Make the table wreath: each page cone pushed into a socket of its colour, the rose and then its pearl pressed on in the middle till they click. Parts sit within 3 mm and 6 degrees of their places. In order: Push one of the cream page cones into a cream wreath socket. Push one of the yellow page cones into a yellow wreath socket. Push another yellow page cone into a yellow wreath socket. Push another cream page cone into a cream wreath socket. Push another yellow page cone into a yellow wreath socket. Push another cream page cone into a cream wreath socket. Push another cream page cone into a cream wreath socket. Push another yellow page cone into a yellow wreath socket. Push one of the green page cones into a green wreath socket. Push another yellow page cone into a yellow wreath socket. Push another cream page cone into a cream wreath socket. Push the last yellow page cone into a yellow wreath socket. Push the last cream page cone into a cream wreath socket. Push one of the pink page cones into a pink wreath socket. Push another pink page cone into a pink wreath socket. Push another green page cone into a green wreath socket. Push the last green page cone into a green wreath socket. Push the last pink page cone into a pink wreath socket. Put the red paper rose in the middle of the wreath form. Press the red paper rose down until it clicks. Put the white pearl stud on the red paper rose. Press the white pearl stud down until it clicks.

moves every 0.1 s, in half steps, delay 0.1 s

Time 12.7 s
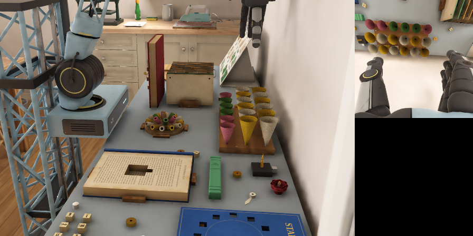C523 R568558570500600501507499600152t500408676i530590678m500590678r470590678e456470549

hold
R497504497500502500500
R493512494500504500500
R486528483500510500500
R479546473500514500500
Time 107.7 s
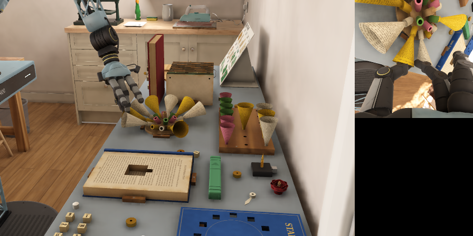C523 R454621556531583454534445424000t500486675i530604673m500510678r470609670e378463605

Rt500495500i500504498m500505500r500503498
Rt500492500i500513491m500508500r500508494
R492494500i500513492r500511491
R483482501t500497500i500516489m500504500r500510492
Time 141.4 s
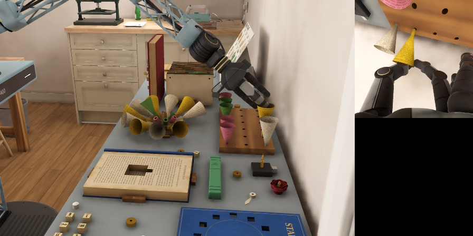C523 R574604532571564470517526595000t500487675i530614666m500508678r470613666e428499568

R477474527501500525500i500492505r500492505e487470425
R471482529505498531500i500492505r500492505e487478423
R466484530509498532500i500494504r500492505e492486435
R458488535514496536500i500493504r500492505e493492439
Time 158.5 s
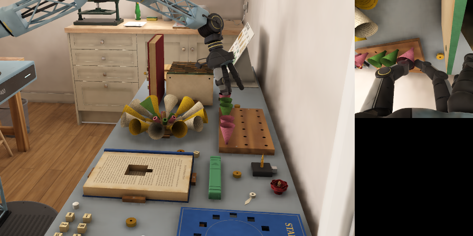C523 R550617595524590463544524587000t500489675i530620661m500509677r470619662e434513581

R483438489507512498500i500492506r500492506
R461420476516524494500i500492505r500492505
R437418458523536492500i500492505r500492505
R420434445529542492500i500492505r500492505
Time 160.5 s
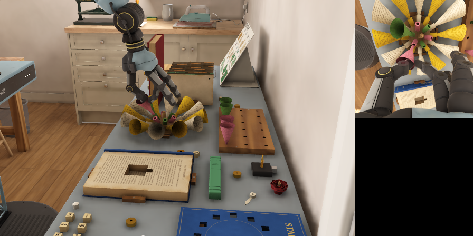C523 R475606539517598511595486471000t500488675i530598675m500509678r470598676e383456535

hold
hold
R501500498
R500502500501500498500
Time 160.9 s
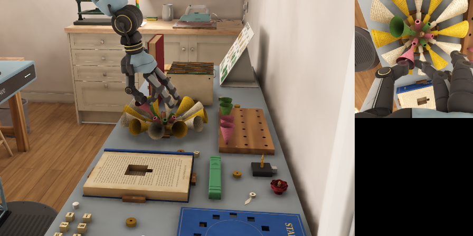C523 R475606539517598510595486471000t500488675i530598675m500509678r470598676e383457535

R498506499502502494500
R499508502502502492500
R501510504
R507510506
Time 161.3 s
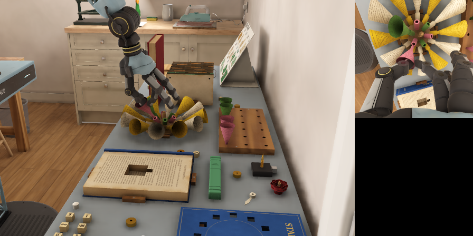C523 R475608540521597511594483469000t500488675i530598675m500509678r470598676e382457534

R507510506
R507510504
R505510504
R505510504
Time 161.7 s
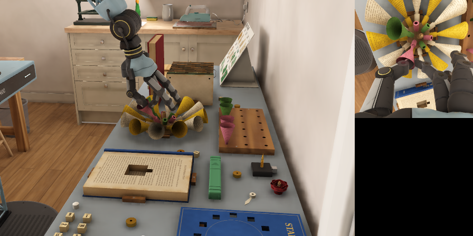C523 R477610541521597511594483470000t500488675i530598675m500509678r470598676e385458534

R505510504
R505510504
R505510504
R505510506
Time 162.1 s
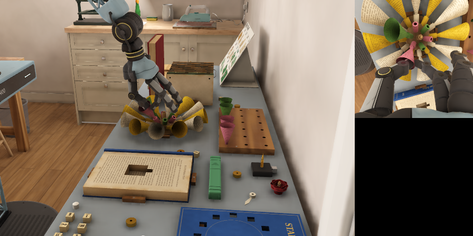C523 R478612541521597511594483470000t500488675i530598675m500509678r470598676e387459534

R505508506
R505506504
R504504501
hold
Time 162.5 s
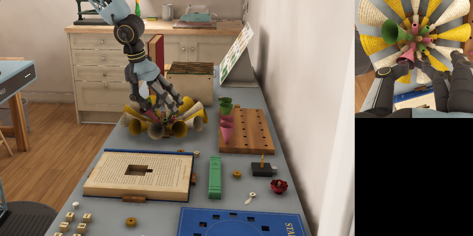C523 R479614542521597511594483470000t500488675i530598675m500509678r470598676e388460534

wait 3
Rt500505498m500492497
R501502502t500501499m500498499
Rt500499500m500501500
hold
R500502500t500499500m500501500
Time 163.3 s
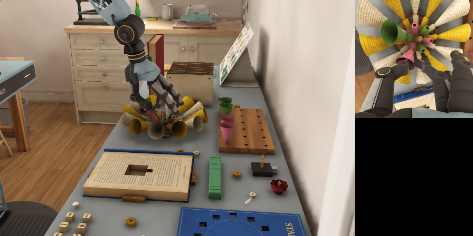C523 R479614542521597511594483470000t500487675i530598675m500511678r470598676e389460535

Rt500499500
Rt500496500m500503500
R500498500t500493500i500510494m500506500r500510494
R497490495t500494500i500515491r500515491
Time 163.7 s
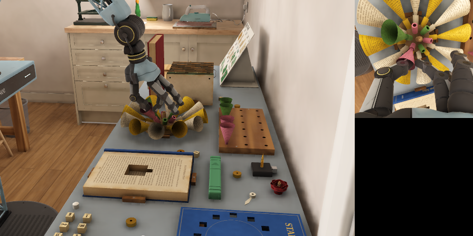C523 R479614542521597511594483470003t500485675i530598675m500512678r470598675e389460534

R495478488500498500500i500516490r500516490
R506458481496492501500i500514490r500515490
R530448476487484500500i500511491r500512491
R575456481474468503500i500509492r500510492
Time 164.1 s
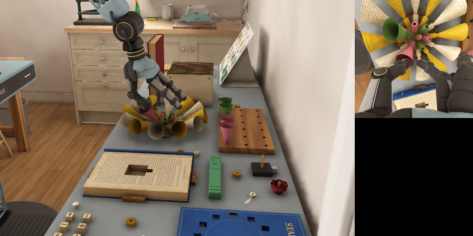C523 R481607539520597509595482475013t500481675i530618663m500517678r470619662e385458535

R614474490465454504500i500506494
R639490498460448507500i500504497r500503497
R642498499460446509500
R642502499459446513500
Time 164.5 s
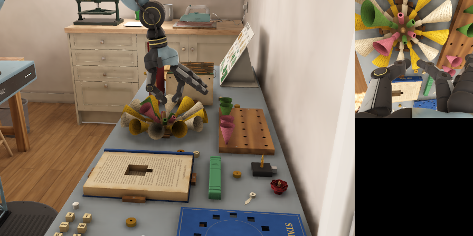C523 R502603537516598494598484507013t500480675i530625657m500517678r470623659e401467543

R642508499460446515500r500503497
R634514498462450516500
R623520495466454517500r500505496e594608555
R609526493468458517500
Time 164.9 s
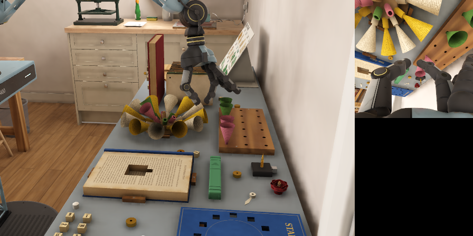C523 R528604536511596474590502544013t500480675i530625657m500517678r470622660e421487551

R597532491471462519500r500503497
R571532486476470516500
R546528485484480510500
R523518494491488503500
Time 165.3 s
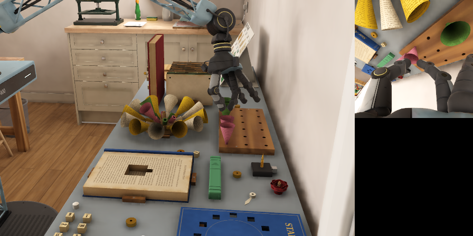C523 R546610533506591460576522561013t500480675i530625657m500517678r470625657e434507557

hold
R500502500498498499500
hold
hold
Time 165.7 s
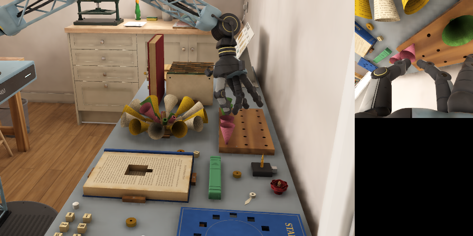C523 R547611533507590457573524564013t500480675i530625657m500517678r470625656e434509558

R501510498
R503518497498500499500
R501526496
R499524498t500501500m500498500
R497518497t500504500m500495500
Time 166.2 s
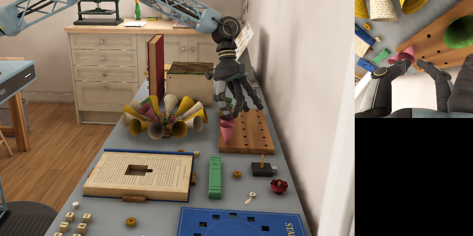C523 R548615533507590457573525563013t500480675i530625657m500517678r470625656e436511558

R497514497
R498510499t500504500m500495500
Rt500504500m500495500
Rt500504500m500495500
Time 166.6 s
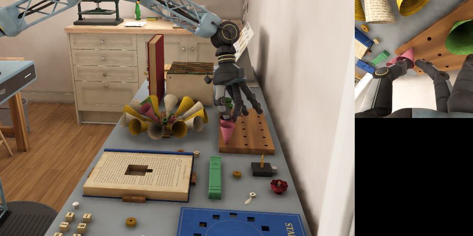C523 R547618532507590457573525563004t500484675i530625657m500512678r470625656e436511558

Rt500504501m500495500
Rt500504501
R500498500t500501499m500496498r500499501
R500488500t500503498i500497502m500492496r500495505
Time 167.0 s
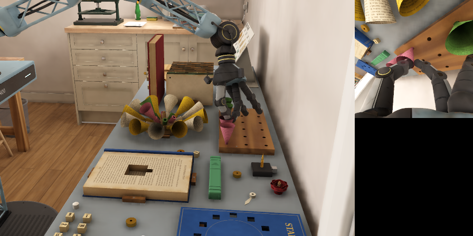C523 R547617532507590457573525563000t500487677i530625657m500509679r470625656e436511558

R500474500t500506496i500493506m500487493r500493506
R499446502504498499500i500492506m500489495r500493506
R494426507511494503500t500507497i500492506m500488495r500492506
R471412519524476518500i500492506r500492506
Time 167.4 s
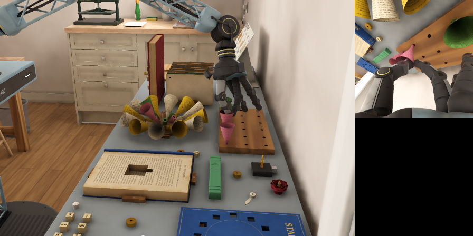C523 R547608533508591460572523565000t500487675i530616664m500508678r470617663e433506556

R446420534537454530500i500492505r500492506
R422444544543434538500i500492505m500489495r500492505
R407474545545422537500i500492505r500492505
R400510547545416532500i500492505r500492505
